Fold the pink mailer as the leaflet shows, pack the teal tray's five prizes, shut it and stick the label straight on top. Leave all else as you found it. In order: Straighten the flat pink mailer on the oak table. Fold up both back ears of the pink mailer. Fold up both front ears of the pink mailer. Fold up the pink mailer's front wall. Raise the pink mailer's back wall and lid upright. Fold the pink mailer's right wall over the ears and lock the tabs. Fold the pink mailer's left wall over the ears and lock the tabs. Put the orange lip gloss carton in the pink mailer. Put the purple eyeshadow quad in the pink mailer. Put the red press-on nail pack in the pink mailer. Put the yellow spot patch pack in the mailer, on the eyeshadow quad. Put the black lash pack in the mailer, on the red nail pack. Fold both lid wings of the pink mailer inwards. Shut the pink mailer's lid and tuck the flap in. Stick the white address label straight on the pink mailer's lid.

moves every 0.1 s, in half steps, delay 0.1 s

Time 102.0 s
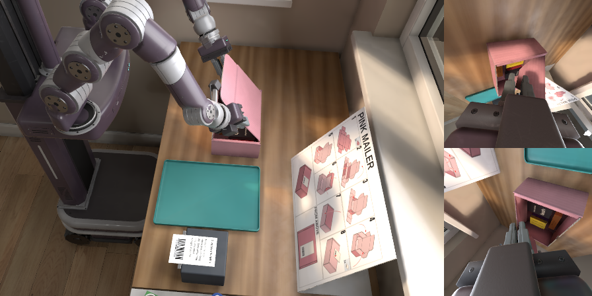C553 R525721440557567548424565499007e457623420 L514728489544575451585447496016e459621521

R488514502498500482500 L501484540504498490500
Re482520504 L511442568506496498534e486484520
L511408552514492506500e428434517
L506390524522488510500
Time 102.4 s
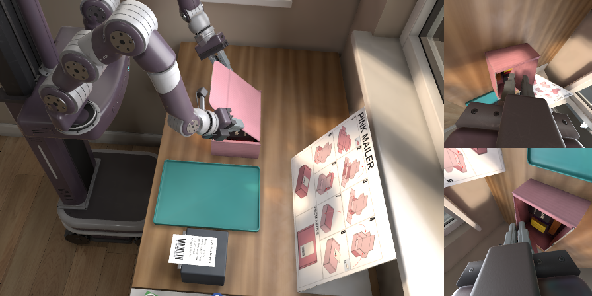C553 R523723439566558547434575499007e458626418 L514725496551572453580440496018e457620525

R496500500498500500500 L506398502522486508500
L506426488518488506500
L506442484514492504500
L506446482512492502500
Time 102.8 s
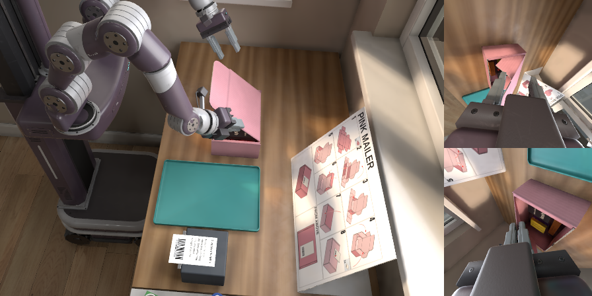C553 R523723440566559547434575498007e456627419 L515706498549581467584447495050e439609523

L502456474512492504500
L497474454514492506500
L495490436516490506500
L493498426516490506500
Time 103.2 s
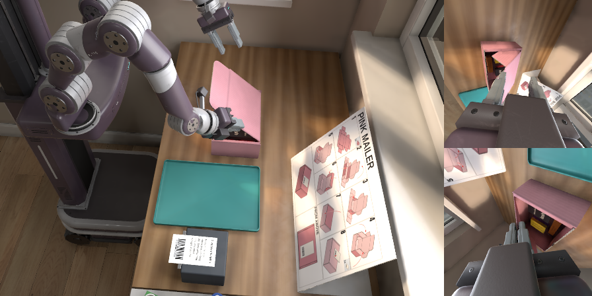C553 R523723440566559547434576498007e456627419 L515698490548585479587450494050e434608518

L493508410520488508500
L491518396524484508500
L493518420518488504500
hold
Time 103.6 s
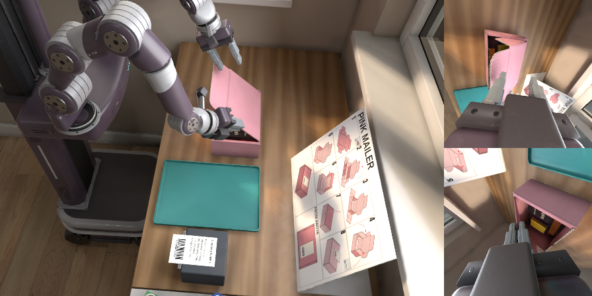C553 R523723440566559547434576498007e455627419 L514700471544590497590456495050e440613505

L498500498
L498498504498500500500
hold
hold
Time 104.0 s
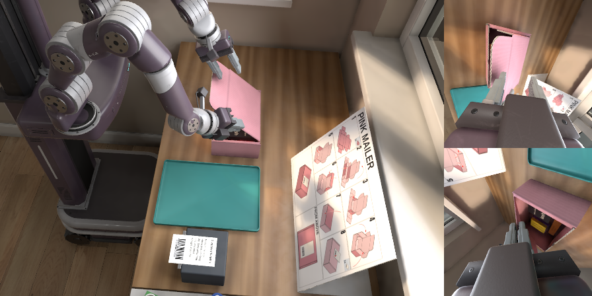C553 R523723440566559547434575498007e456627419 L514701469544590499590456496050e441613505

L480514500500502500500
L466530498500504500500
L466544498500502502500
R500500502500500500500 L478552502500500504503
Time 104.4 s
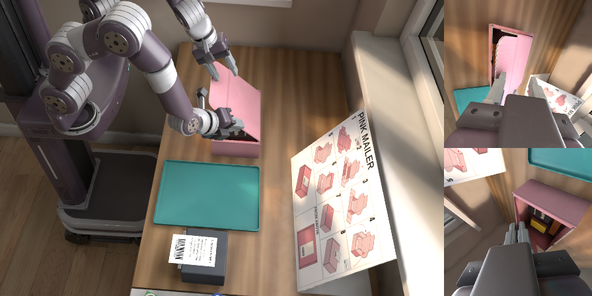C553 R523723440566559547434576498007e456627419 L511704468544590498590456494049e440613504

L492558502500500506500
L504560502500500506500
L520554500500500508500
L528542500500500506500
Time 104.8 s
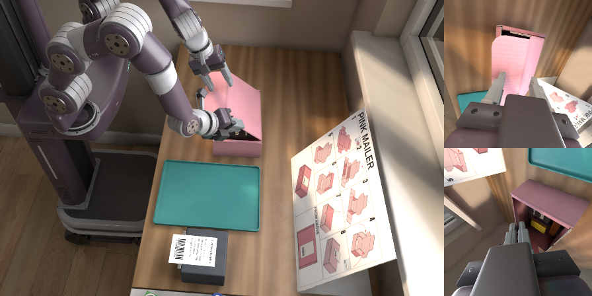C553 R523724440567558547435576498007e456628419 L509715468541591498591459494052e444616501

L508512502500500500497
R494498502500498502527 L480484504500500494500
R488502500 L474480504500500490500
R486506492500500500516 L484494504498500490500
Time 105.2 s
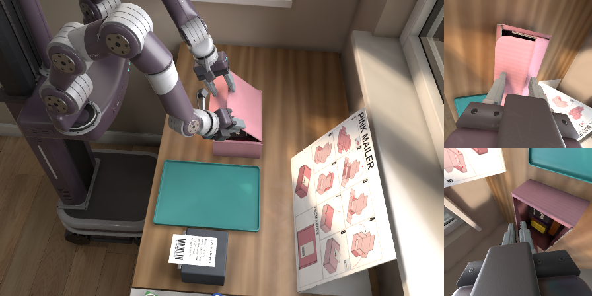C553 R523724439566558547435576498028e456628419 L510718468539592498592461494050e446617500

R488506474 L494502502
R491496454
R491478432
R497466424498500502460
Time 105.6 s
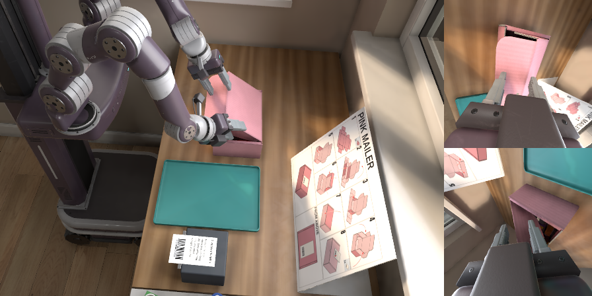C553 R521724434566558547435576498044e455628415 L508718468543590497590457495050e444616500

R541482439498502510460
R586506467500504520465
R606522511500506526500
R595524551498508526500
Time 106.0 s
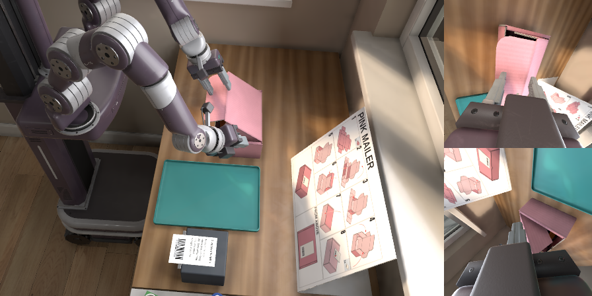C553 R531722422560565547427569499000e460631411 L508718468543590498590457494050e444616500

R573518587498508524500
R552514609498508524500 L496498502500500498500
R540518617498508524500
R530528616500508522500
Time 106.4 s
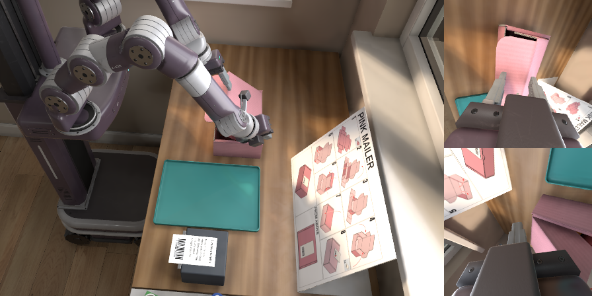C553 R545727437550575543417555501000e467635420 L508718468543590497590457494050e444616500

R503548606500508524500
R473562588500506522500
R467548556500504514500
R478520524
